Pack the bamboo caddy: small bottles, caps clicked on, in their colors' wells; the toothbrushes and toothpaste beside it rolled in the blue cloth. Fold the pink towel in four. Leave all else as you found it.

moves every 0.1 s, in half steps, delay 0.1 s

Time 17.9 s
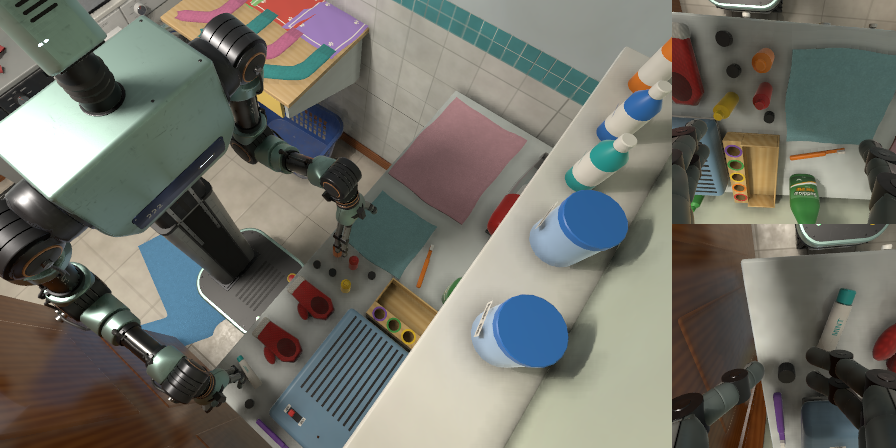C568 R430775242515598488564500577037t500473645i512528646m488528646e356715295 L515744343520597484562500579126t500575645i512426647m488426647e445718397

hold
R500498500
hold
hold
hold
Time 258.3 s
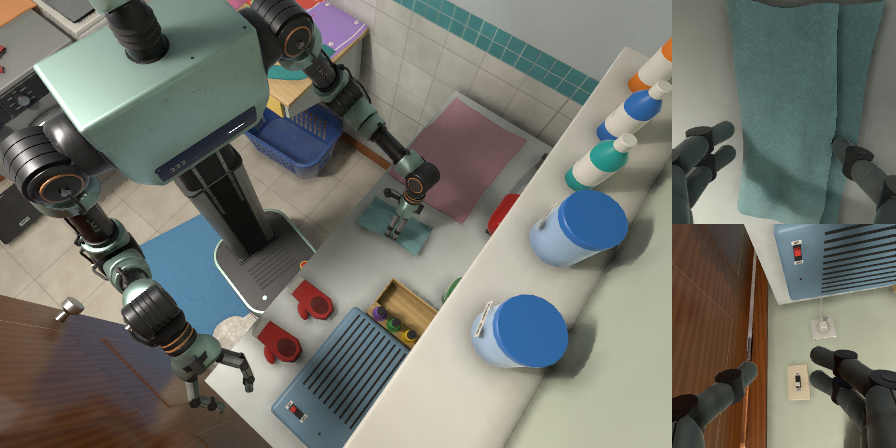C568 R450705243549564441577500564045t500468645i512531646m488530646e372715318 L550785362485597483551522583084t500551646i512449647m488450647e504708427

L481498473
L481498473
L481498473
L482498475
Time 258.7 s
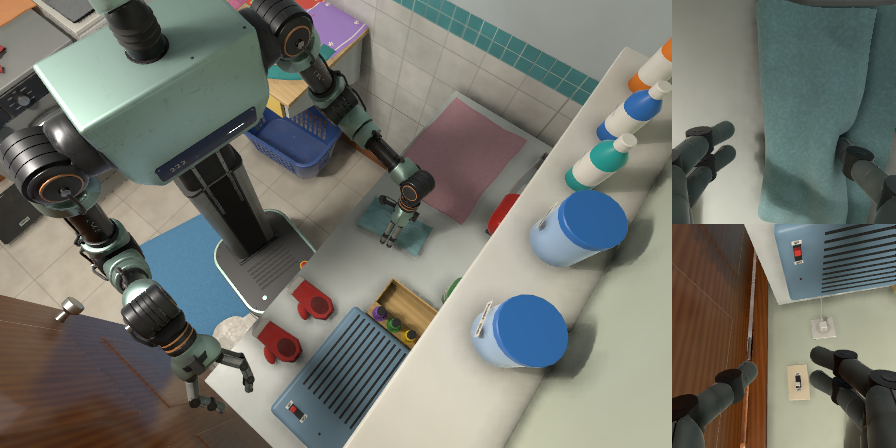C568 R450705243549564441577500564045t500468645i512531646m488530646e372715318 L546785356485597483551522583085t500551646i512449647m488450647e501711422

L484498479
L486498483
L489498485
L491498489t500500499
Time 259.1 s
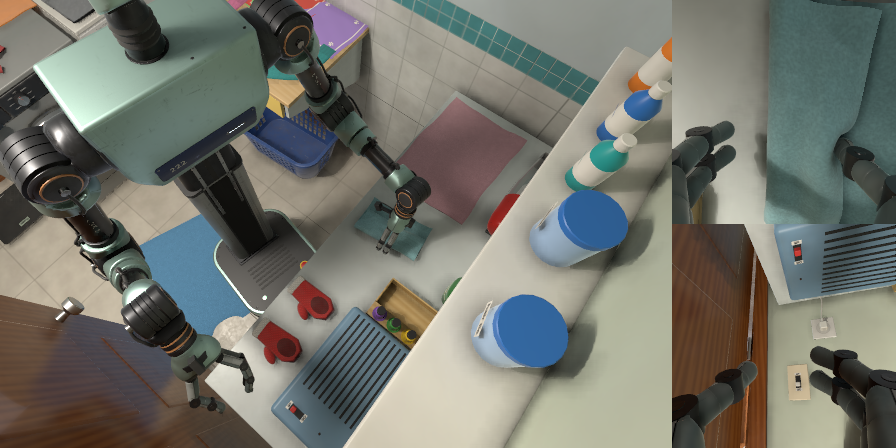C568 R450705243549564441577500564045t500468645i512531646m488530646e372715318 L543785351485597483551522583085t500552646i512449647m488450647e498712419

L494498495
hold
hold
hold
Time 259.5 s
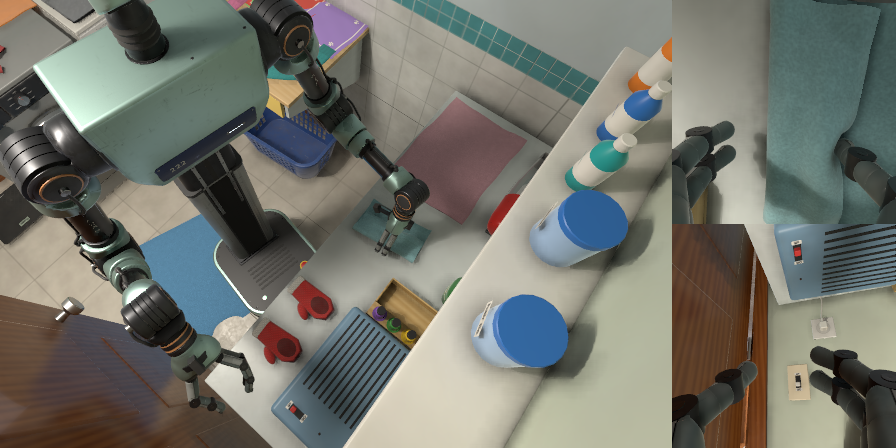C568 R450705243549564441577500564045t500468645i512531646m488530646e372715318 L542785350485597483551522583085t500552645i512449647m488450647e497713417

Lt500500501
L498498499
L494498495
L492498491
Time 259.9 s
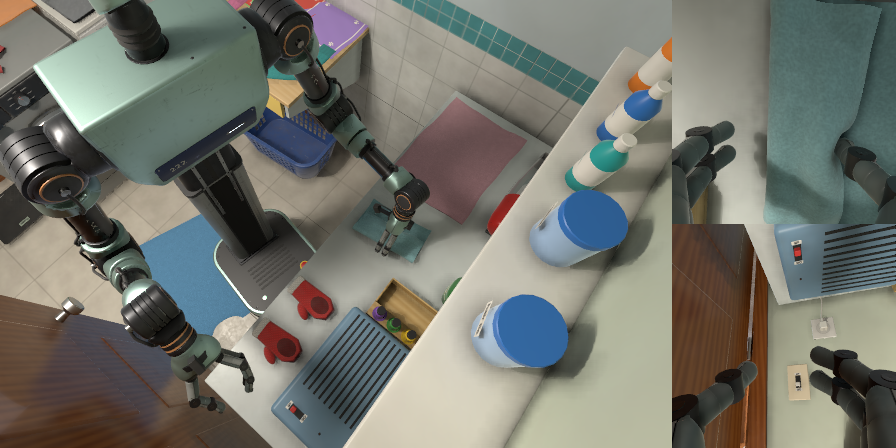C568 R450705243549564441577500564045t500468645i512531646m488530646e372715318 L542785350485597483551522583086t500552646i512449647m488450647e497713417

L491498489t500499500
L491498489
L491498489
L491498489t500499500
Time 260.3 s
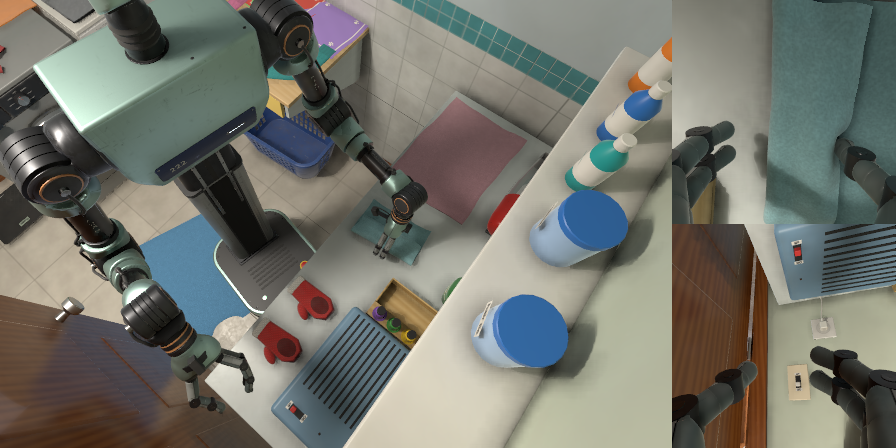C568 R450705243549564441577500564045t500468645i512531646m488530646e372715318 L540785348485597483551522583085t500552646i512449647m488450647e496713415

L492500491
L492500494
Lt500498500
L497498500
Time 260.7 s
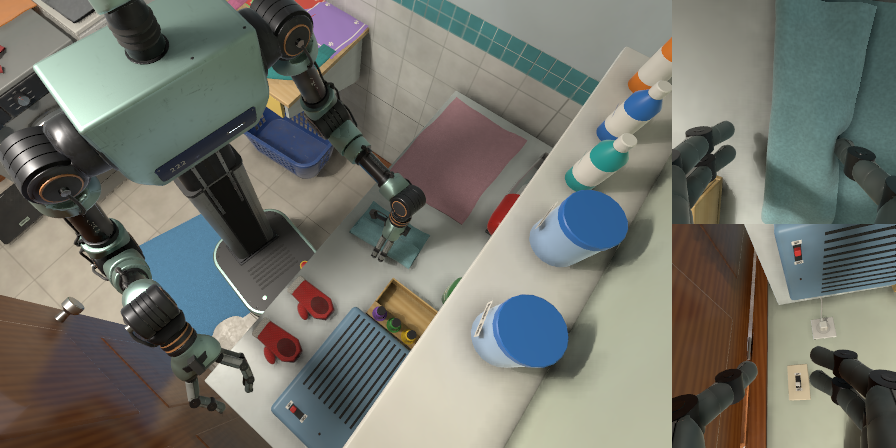C568 R450705243549564441577500564045t500468645i512531646m488530646e372715318 L539785346485597483551522583085t500552646i512449647m488450647e495714413

hold
hold
hold
L505494512t500498500i500502500m500501500
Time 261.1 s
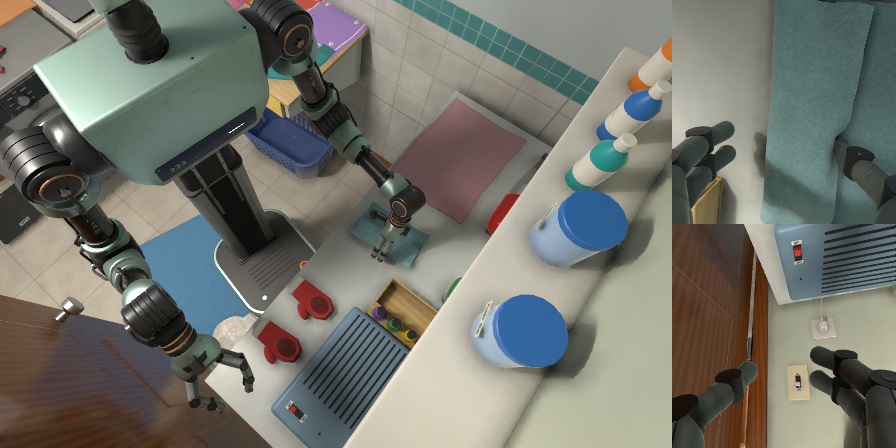C568 R450705243549564441577500564045t500468645i512531646m488530646e372715318 L539785346485597483551522583084t500551646i512449647m488450647e494714413

L513490522501498498500t500493500i500506500m500506500
L518488528504500495500t500496500i500505500m500505500
L522486529505502494500t500497500i500505500m500505500
L528482526505502494500t500499500i500505500m500505500
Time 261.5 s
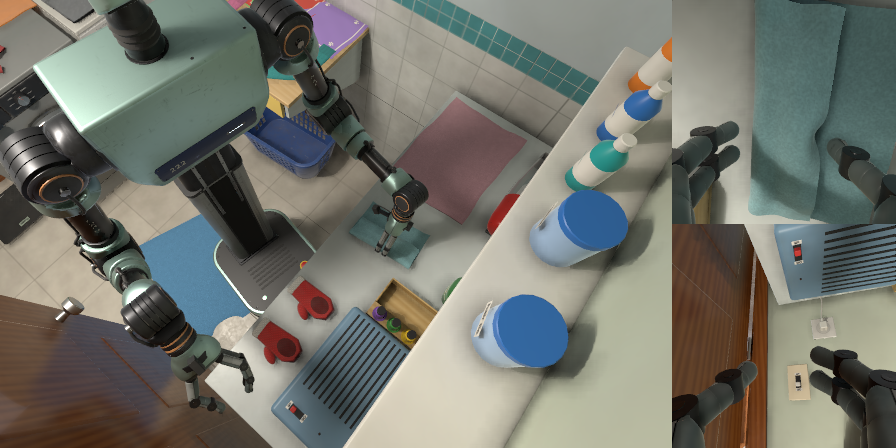C568 R450705243549564441577500564045t500468645i512531646m488530646e372715318 L542783350487598485551520583075t500546646i512454646m488454647e496713416

L531480519508502494500t500495500i500505500m500505500
L532482514508502494500t500492500i500505500m500505500
L534484513508502494500t500491500i500505500m500505500
L535488511506504492500t500496500i500505500m500505500
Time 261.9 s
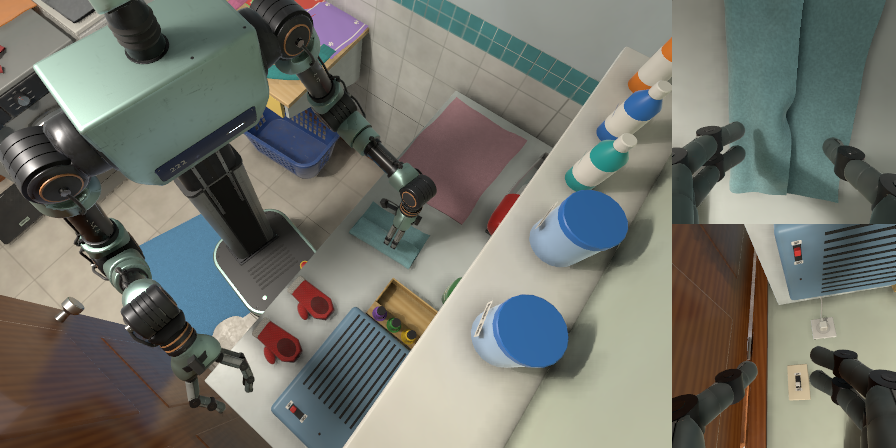C568 R450705243549564441577500564045t500468645i512531646m488530646e372715318 L549780354492599490553513584065t500541646i512459646m488459647e500712418

L534494510506504492500t500495500i500509500m500509500
L534498510508504494500t500495500i500505500m500505500
L535498506508504494500i500508500m500508500
L534500503507502495500t500495500i500505500
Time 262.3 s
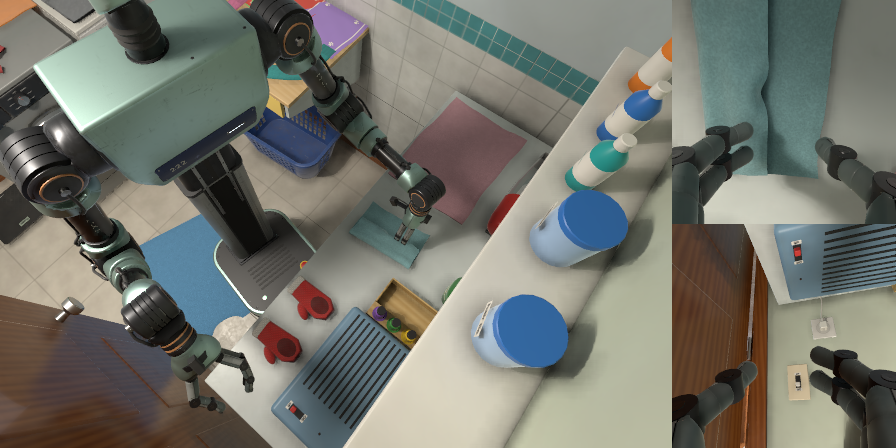C568 R450705243549564441577500564045t500468645i512531646m488530646e372715318 L558779356496600496556506582052t500535646i512466647m488466647e504710416

L528500500504502495500t500495500i500505500m500505500
L523500501504502495500t500495500i500505500m500505500
L516500500504502495500t500495500i500505500m500505500
L506500502t500493498i500506499m500506499
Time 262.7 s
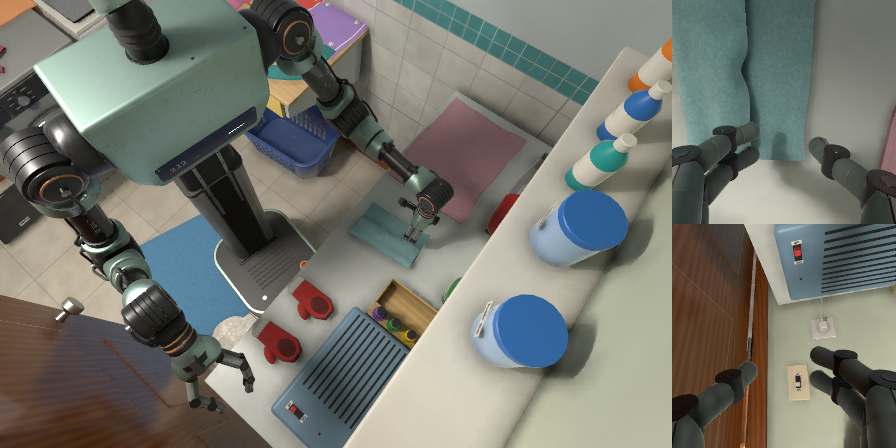C568 R450705243549564441577500564045t500468645i512531646m488530646e372715318 L564779356499600499558501582041t500530646i512472647m488472647e507709412

Lt500498500i500502500m500502500
hold
Lt500501501
L498500499
L501506496
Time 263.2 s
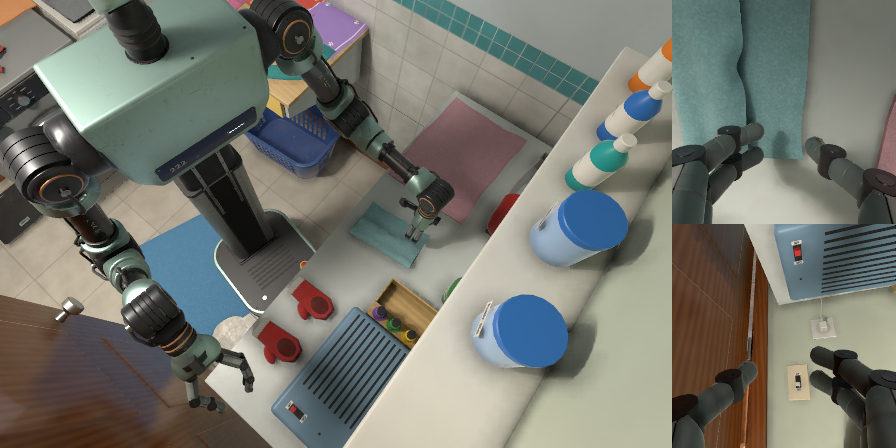C568 R450705243549564441577500564045t500468645i512531646m488530646e372715318 L564779356500600500558500581035t500527646i512475646m488475647e507709411

L502512491
L500520487
L500526484
L503522487
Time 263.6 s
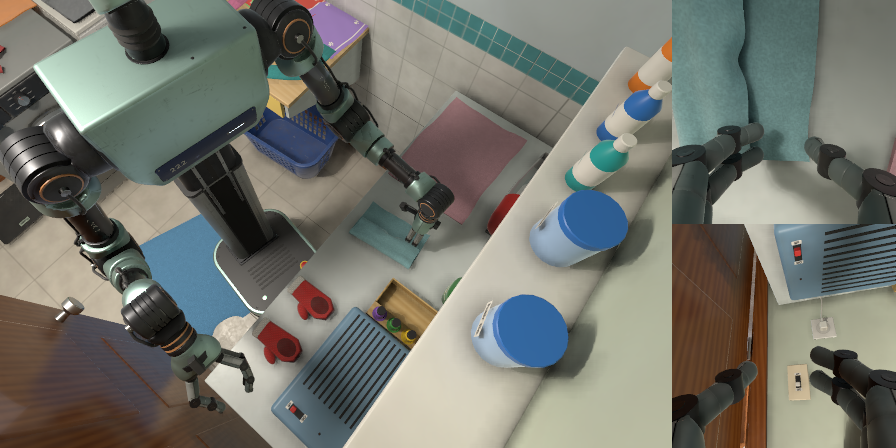C568 R450705243549564441577500564045t500468645i512531646m488530646e372715318 L565783354500600500558500582035t500527646i512475647m488475647e508709408

L502512491
L500506497
hold
hold
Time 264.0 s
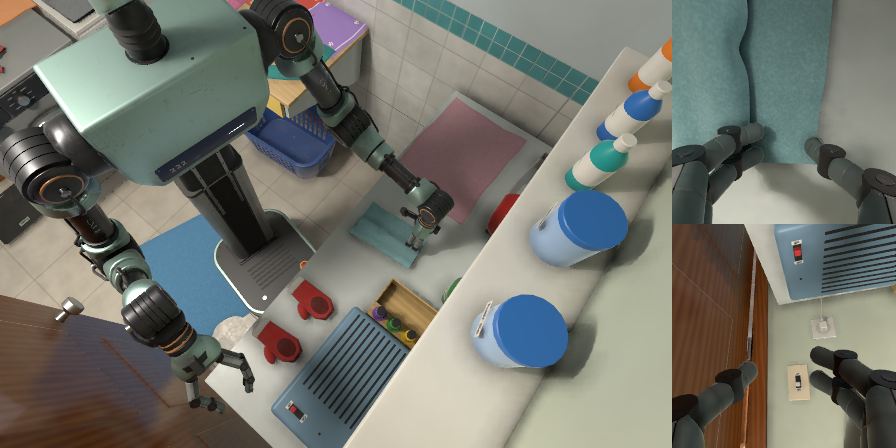C568 R450705243549564441577500564045t500468645i512531646m488530646e372715318 L566786352500600500558500581035t500527646i512475647m488475647e508709404

hold
L499500502
L499504502
L499506502
L497508503
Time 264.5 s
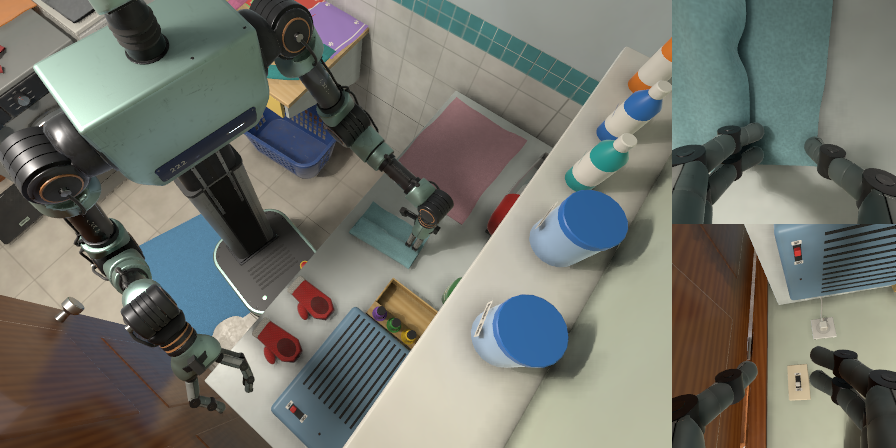C568 R450705243549564441577500564045t500468645i512531646m488530646e372715318 L565787352500600500558500582035t500527646i512475647m488475647e508709404

L496508502
L496506502
L499498502
hold
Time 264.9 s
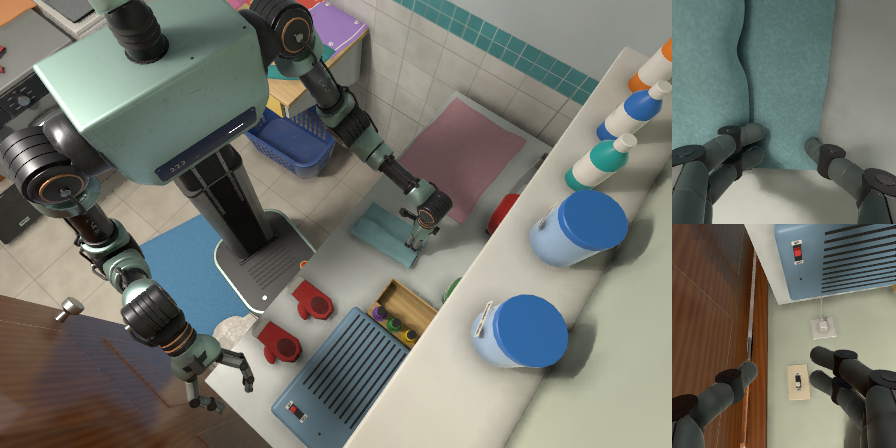C568 R450705243549564441577500564045t500468645i512531646m488530646e372715318 L565788352500600500558500582034t500527646i512475646m488475647e508709404

hold
Li500499500
hold
hold
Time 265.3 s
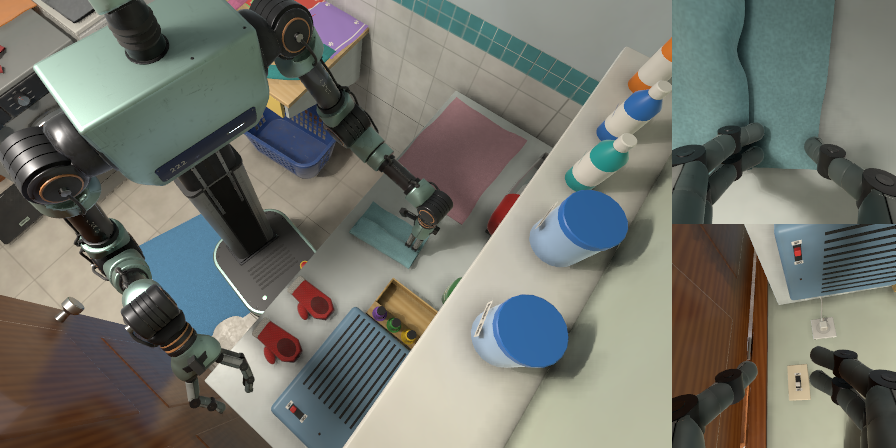C568 R450705243549564441577500564045t500468645i512531646m488530646e372715318 L565788352500600500558500581034t500526646i512475646m488475647e508709404

hold
Li500499501
L497502500t500499500m500501500
L497504500t500496499i500502500m500502500
L496502499t500491498i500506499m500507499
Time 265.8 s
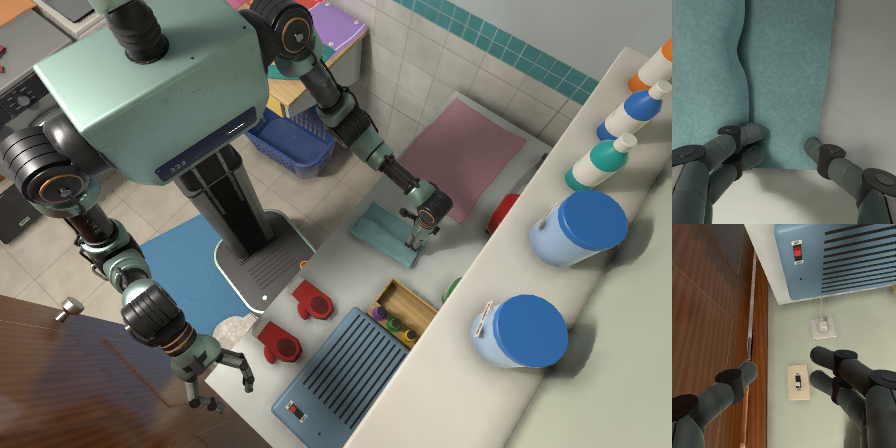C568 R450705243549564441577500564045t500468645i512531646m488530646e372715318 L565788352500600500558500581034t500526646i512475647m488475647e508709404

L496502499t500484495i500512497m500512497
L496504499t500478491i500517494m500518494
Lt500480491i500517494m500517494
L497502500t500489496i500511497m500511497
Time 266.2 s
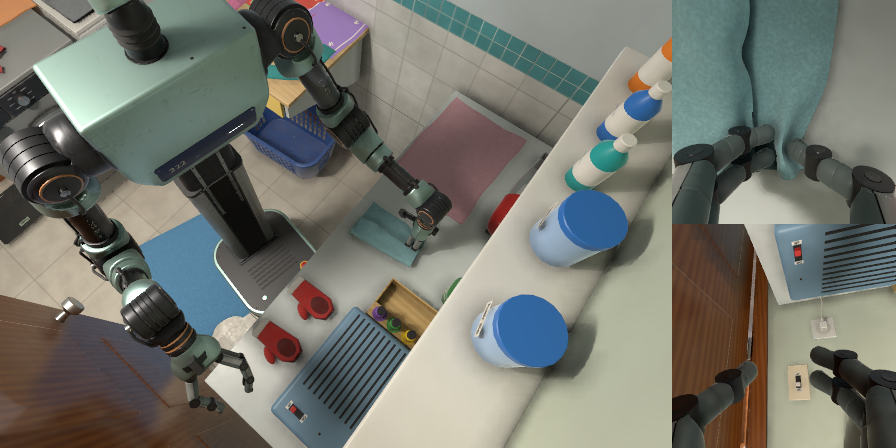C568 R450705243549564441577500564045t500468645i512531646m488530646e372715318 L565789352500600500558500581003t500508640i512487643m488488643e508709403

L496502499t500497501i500505500m500505500
Lt500499502i500502501m500503501
L496502499t500497500i500504500m500505499
L495504496t500498500i500503500m500503500
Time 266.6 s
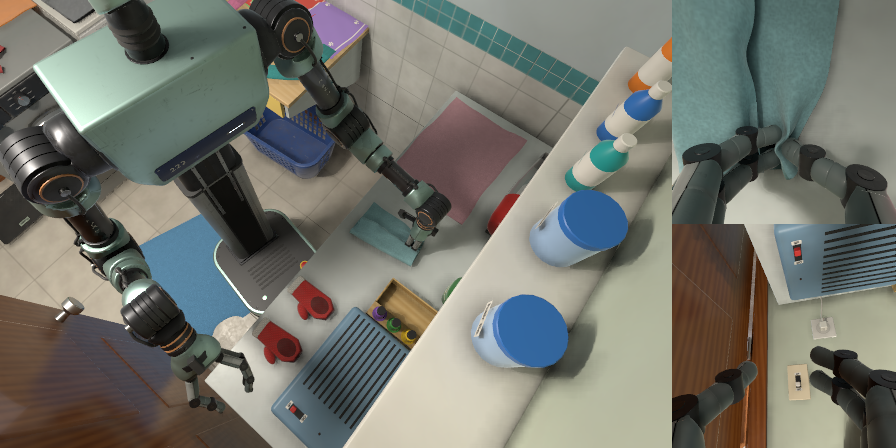C568 R450705243549564441577500564045t500468645i512531646m488530646e372715318 L565789351500600500558500581000t500507641i512490644m488490644e507709403

Lt500497500m500504500
L494504498t500498500m500503500
L494504498t500492497i500506498m500507498
L494504498t500491497i500507498
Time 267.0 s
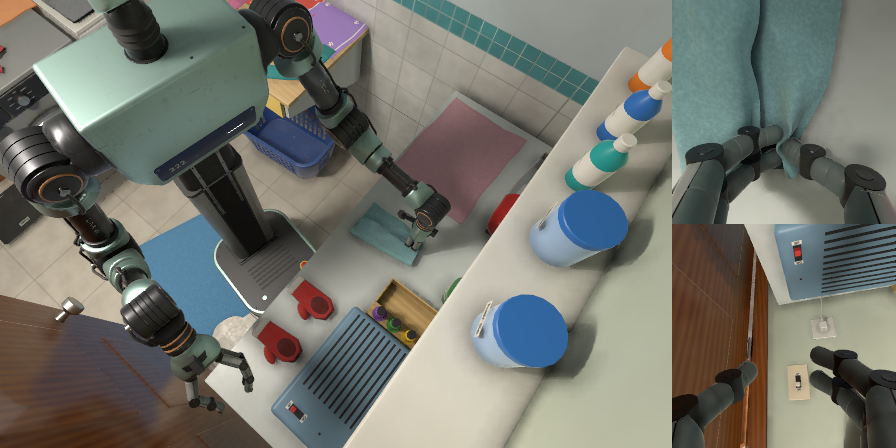C568 R450705243549564441577500564045t500468645i512531646m488530646e372715318 L564789351500600500558500581000t500508642i512491644m488492645e507709402

L494504498t500484492i500512495m500512494
L494504498t500483491i500513494m500514493
L494504498t500482491i500514494
L494504498
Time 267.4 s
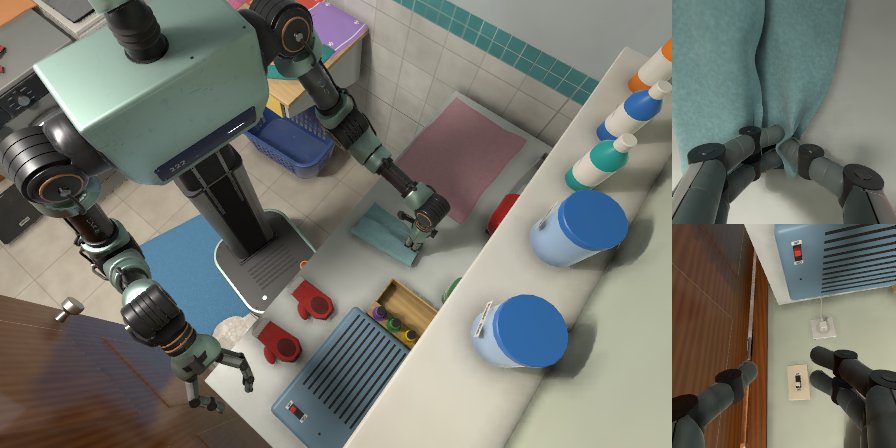C568 R450705243549564441577500564045t500468645i512531646m488530646e372715318 L564789350500600500558500581000t500507642i512492644m488492644e507709402

Lm500515494
Lt500483490
Lt500482490m500515493
Lm500515493
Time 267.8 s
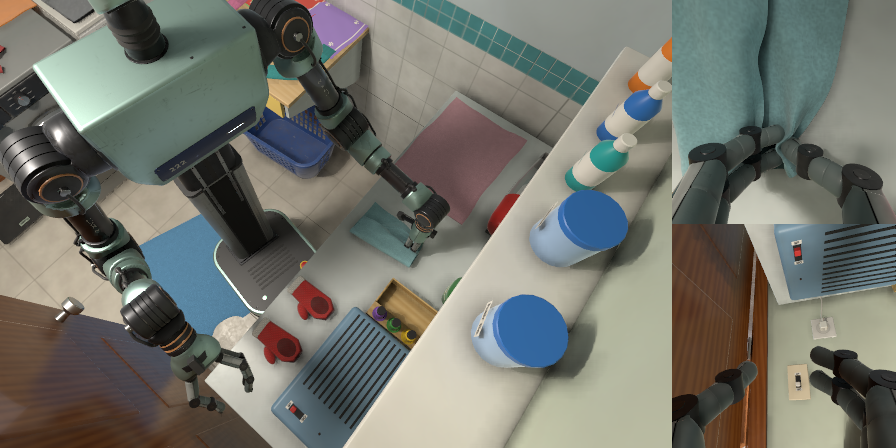C568 R450705243549564441577500564045t500468645i512531646m488530646e372715318 L564789350500600500558500581000t500506643i512492645m488492645e507709402

Li500514493
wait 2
L494498500502500501500
L493490499
L493480496
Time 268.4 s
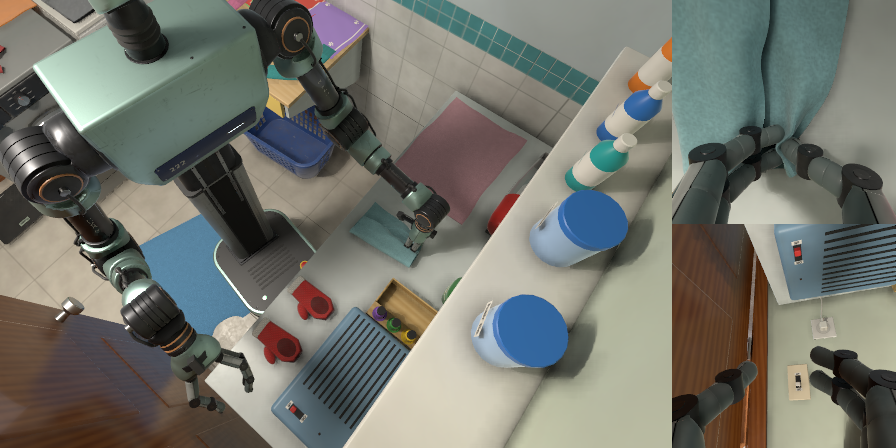C568 R450705243549564441577500564045t500468645i512531646m488530646e372715318 L563788350500600500558500581000t500506643i512492645m488492645e507710402

L492472494
L486470491
L483472486500498500500
L478480479500494500500
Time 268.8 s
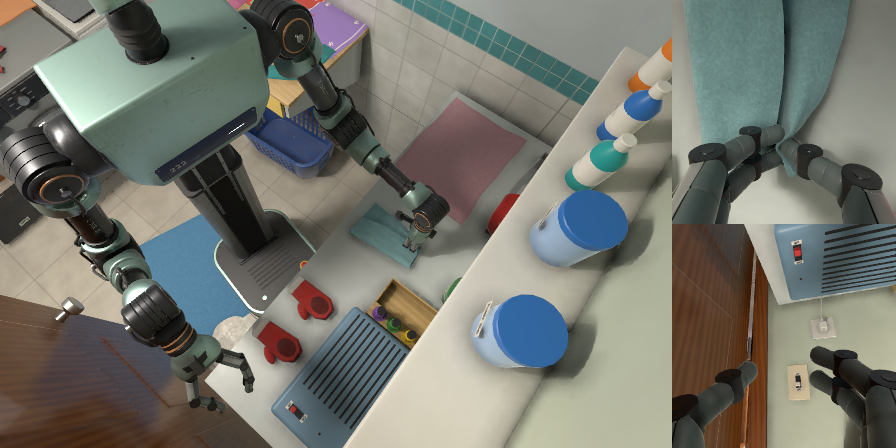C568 R450705243549564441577500564045t500468645i512531646m488530646e372715318 L561783348500600500558500582000t500506643i512492645m488492645e505710402

L477486475500494500500
L474492475502494501500
L474496475500494500500
L474500478500492500500
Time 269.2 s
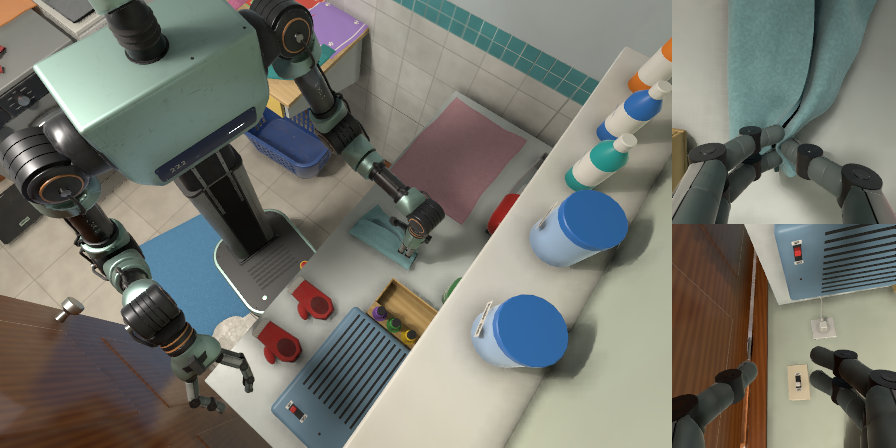C568 R450705243549564441577500564045t500468645i512531646m488530646e372715318 L556781343499600501554500584000t500506643i512492645m488492645e502711399

L475500479
L480500483500494500500
L485502487
L491502492
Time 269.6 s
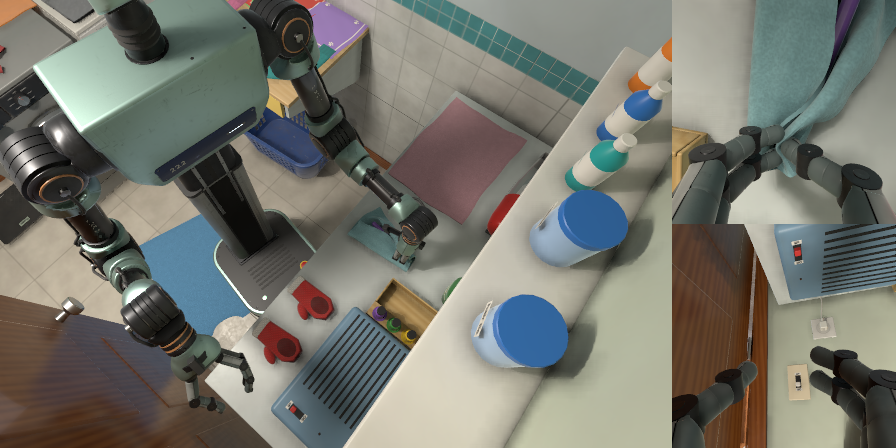C568 R450705243549564441577500564045t500468645i512531646m488530646e372715318 L552781338499600501550500587000t500506643i512492645m488492645e499712396

hold
L499498502
hold
hold
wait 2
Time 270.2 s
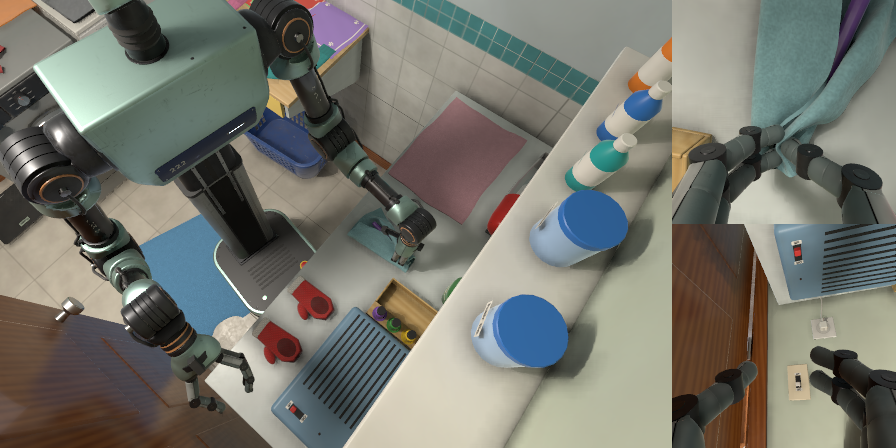C568 R450705243549564441577500564045t500468645i512531646m488530646e372715318 L551782338499600501550500587000t500506643i512492645m488492645e498712395

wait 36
L494502498
L491506492
L489506488t500489494i500509496m500509496
L488502487t500501500i500499500m500500499
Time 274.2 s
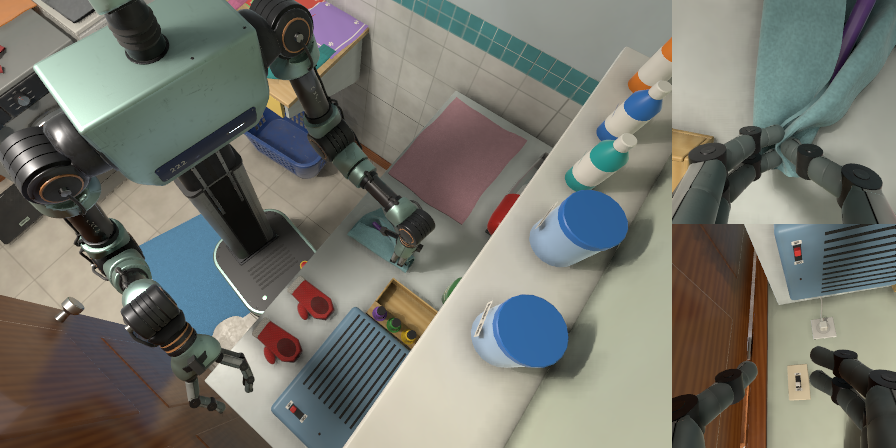C568 R450705243549564441577500564045t500468645i512531646m488530646e372715318 L550783337499600501550500587000t500506643i512492645m488492645e497712394

L486500488t500517503i500485502m500485502
L485500487t500511503i500492502m500492502
L486500486t500520503i500484502m500484502
L484498484t500516501
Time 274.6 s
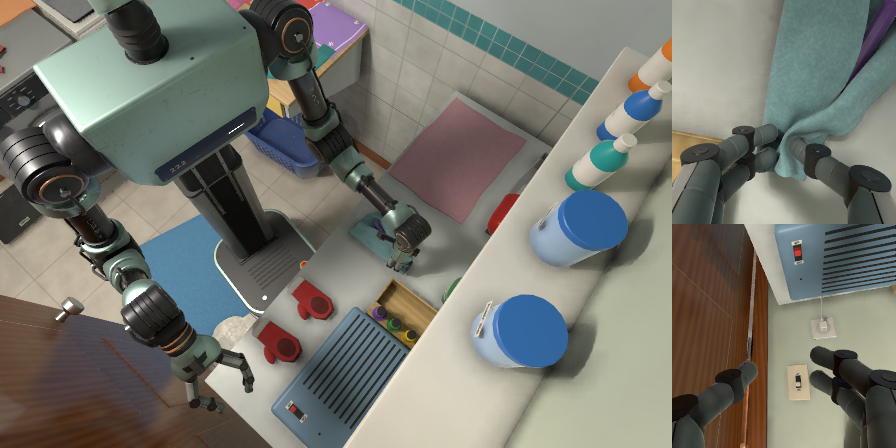C568 R450705243549564441577500564045t500468645i512531646m488530646e372715318 L548783334499600501550500587015t500516645i512484646m488484646e496712392

L483498483t500515500i500492500m500492500
L481496482t500510499
L481494482
L484490481t500501500
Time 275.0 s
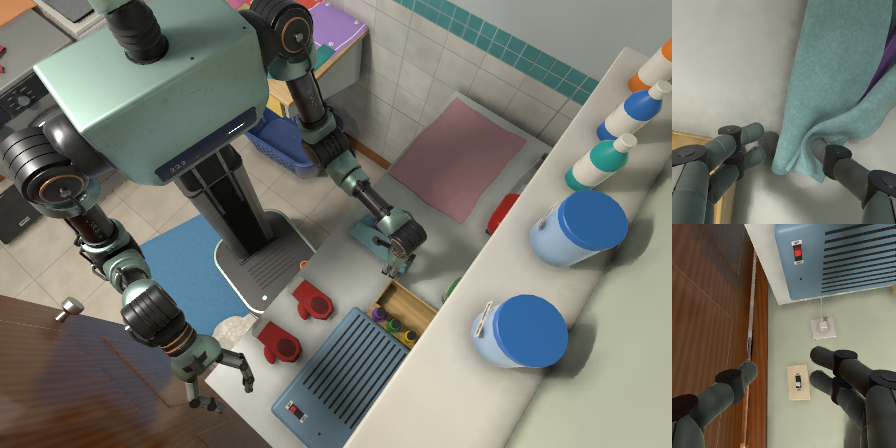C568 R450705243549564441577500564045t500468645i512531646m488530646e372715318 L544783330499600501550499587040t500533646i512475647m488476647e493712389

L488480487t500498500m500496500
L490474494500498500500t500496500m500499500
L491480498t500494500
Lt500494500
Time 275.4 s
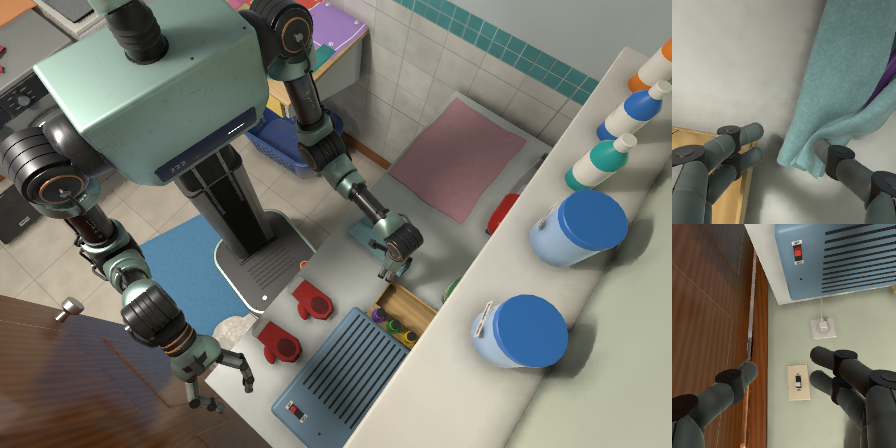C568 R450705242549564441577500564045t500468645i512531646m488530646e372715318 L542779327500600501550500587042t500533645i512474647m488474647e491712387

L500498503t500495500
hold
hold
hold
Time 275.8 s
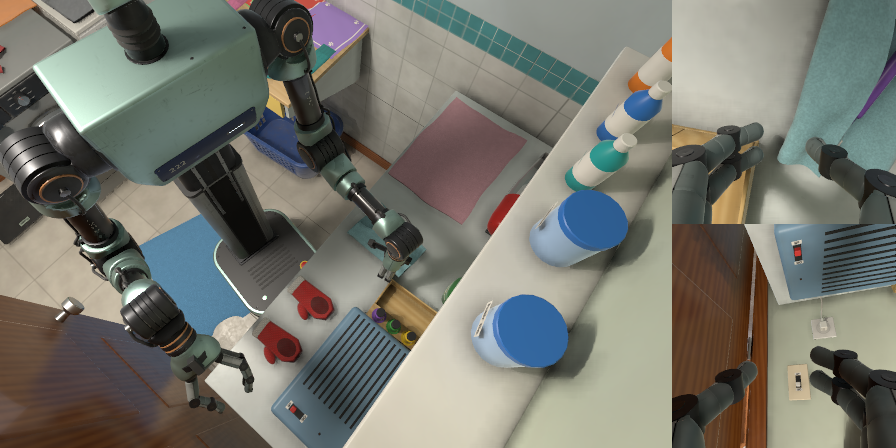C568 R450705243549564441577500564045t500468645i512531646m488530646e372715318 L541779327499600501549500587035t500527645i512474647m488474647e491712387

L497482510498504499500
L493468520498508499500
L490468534498512499500
L491476542498516499500
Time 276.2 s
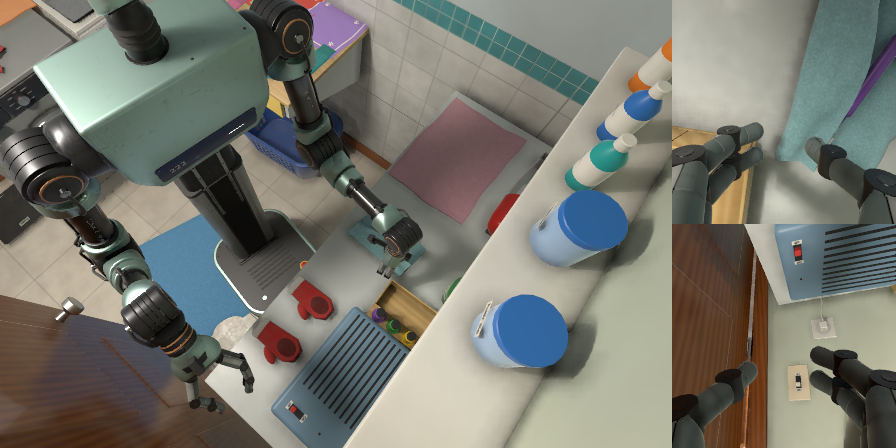C568 R450705242549564441577500564045t500468645i512531646m488530646e372715318 L541775329500600500553500585035t500527645i512474647m488474647e490713390

L493486549500516500500
L496494554502518501500
L497500560500518500500
L496502564500518500500
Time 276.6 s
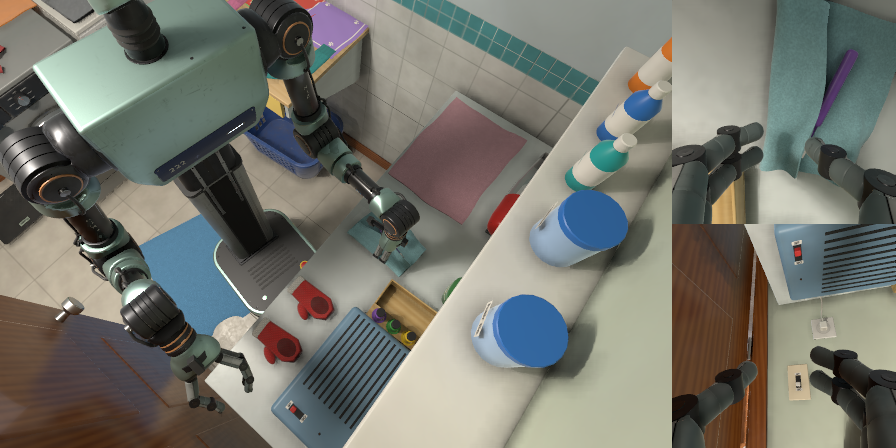C568 R450705243549564441577500564045t500468645i512531646m488530646e372715318 L540772340500600500563500577035t500527645i512474647m488474647e488715399

L499502570500518500500
L499502572500518500500
L500502568500518500500
L501502561500516500500
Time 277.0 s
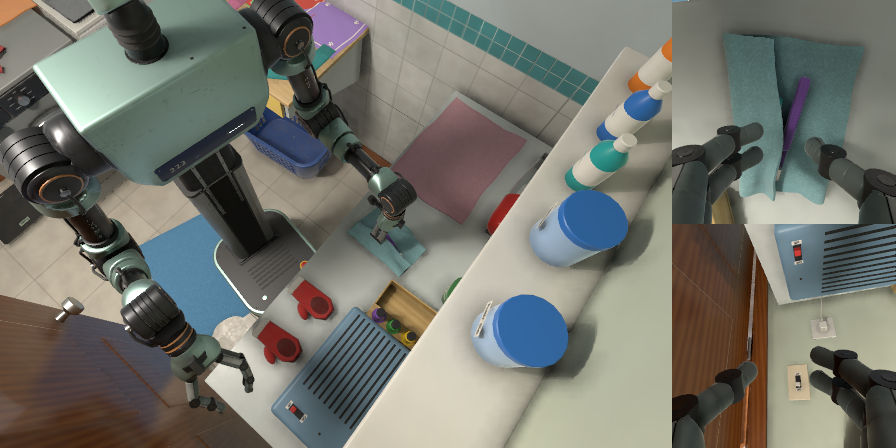C568 R450705243549564441577500564045t500468645i512531646m488530646e372715318 L539773355500600499573500568035t500527645i512474647m488474647e489715415

L502502551500510500500
L502502538500508500500
L500500521
hold
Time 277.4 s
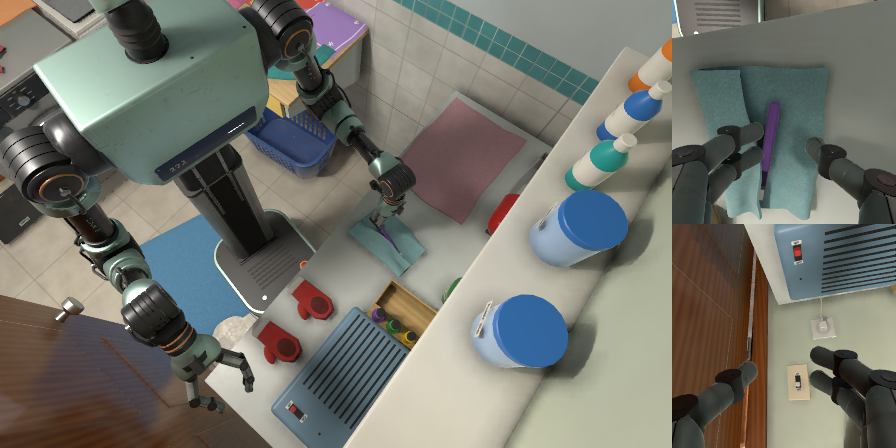C568 R450705243549564441577500564045t500468645i512531646m488530646e372715318 L540774364500600499579500562035t500527645i512474647m488474647e491712427

hold
hold
L497500500497498503500t500501500i500499500m500499500
L496502502496496505500t500502500i500498500m500498500
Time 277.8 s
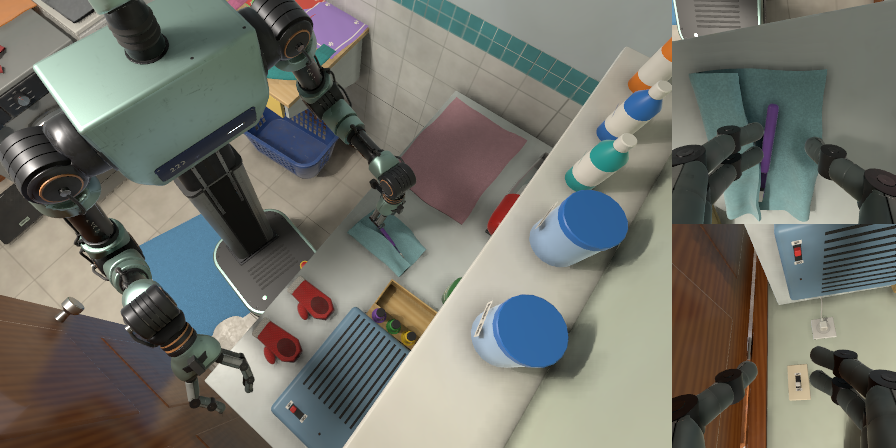C568 R450705243549564441577500564045t500468645i512531646m488530646e372715318 L540774364500600499578500562035t500527645i512474647m488474647e491712428

L495506503495496506500
L493508502494496508500t500503500i500497500m500496500
L492508501492494506500t500503500m500497500
L493508499492494506500t500504500i500496500m500496500
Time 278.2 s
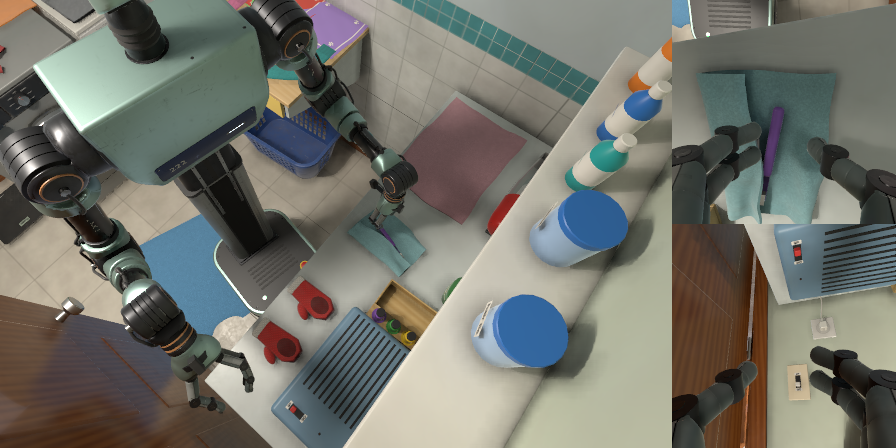C568 R450705243549564441577500564045t500468645i512531646m488530646e372715318 L539775364495600495576507564040t500529645i512472647m488472647e493711430

L493510499491494508500
L493510499491494508500t500504500i500496500m500496500
L493510499492494509500
L494512498492494509500t500503500i500496500m500497500
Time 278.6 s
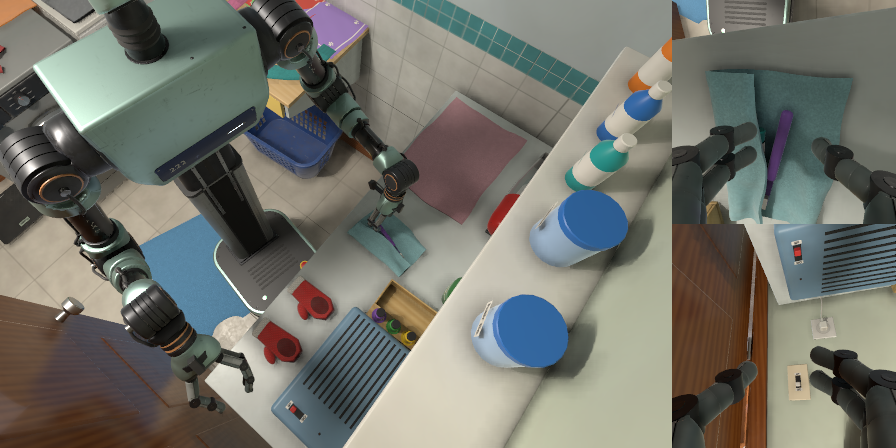C568 R450705243549564441577500564045t500468645i512531646m488530646e372715318 L537778364490599489573515567048t500533645i512468647m488468647e494710432

L495512496491494508500
L495512496491492508500t500503500i500497500m500497500
L495512496491490511500
L495514493491490511500t500504500i500497500m500496500
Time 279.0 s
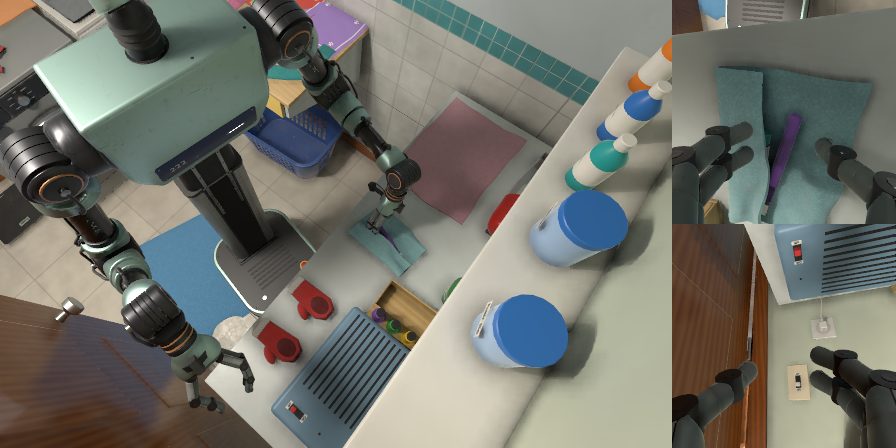C568 R450705243549564441577500564045t500468645i512531646m488530646e372715318 L536781363484597482567524570053t500536645i512465647m488465647e495709433

L495512491491490511500
L492512488491490511500
L481508482
L469504471497498503500
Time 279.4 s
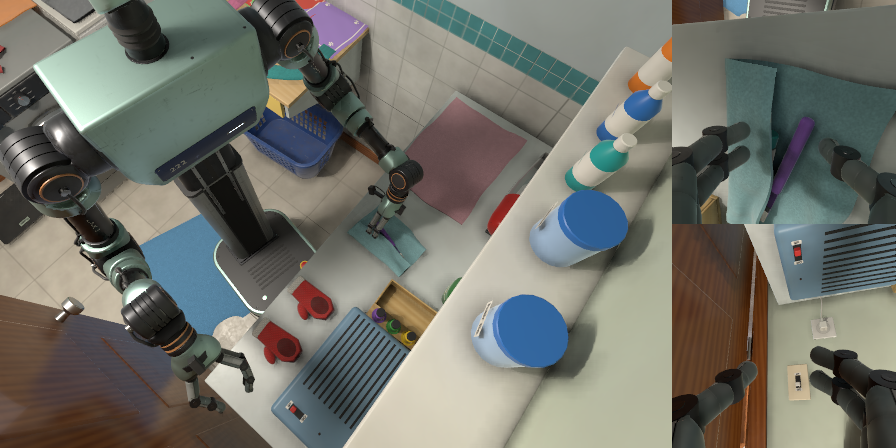C568 R450705243549564441577500564045t500468645i512531646m488530646e372715318 L535784360478594474560534573059t500539645i512463647m488462647e496709433

L466502469
L471500473
L478498476
L484496481
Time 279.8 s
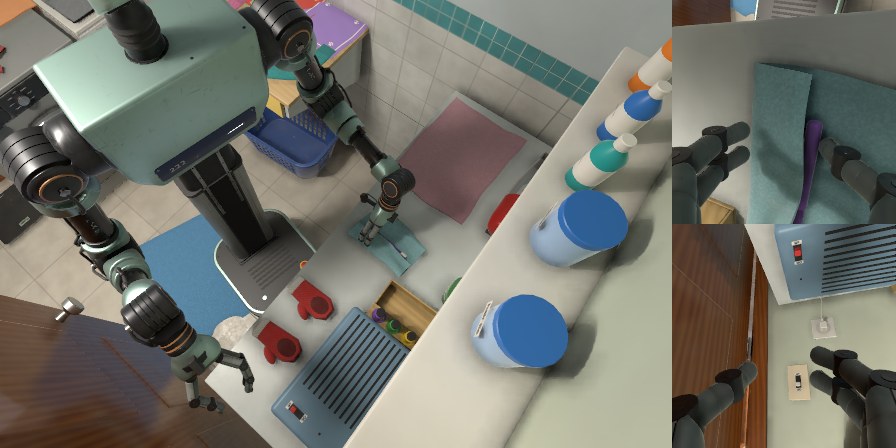C568 R450705243549564441577500564045t500468645i512531646m488530646e372715318 L529784354477594474559534573060t500539645i512463647m488462647e491712428

L491498492
hold
hold
hold
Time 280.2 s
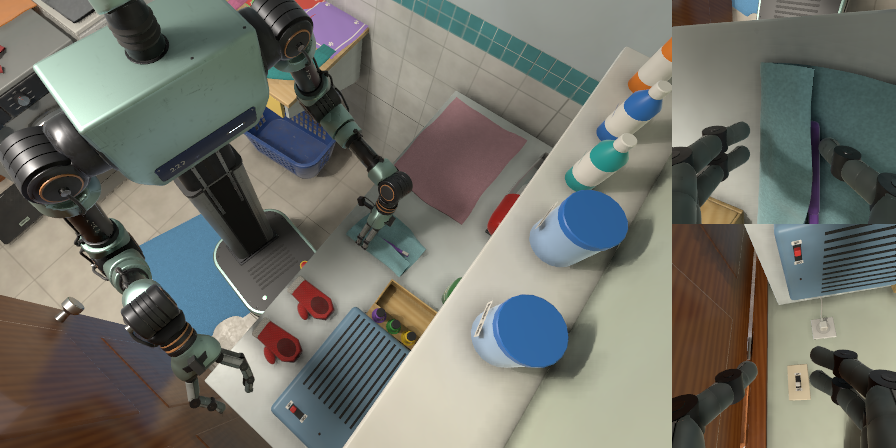C568 R450705243549564441577500564045t500468645i512531646m488530646e372715318 L527784352478594474560534573060t500539645i512463647m488462647e489713426

hold
hold
L506498505
L513496506500500497500
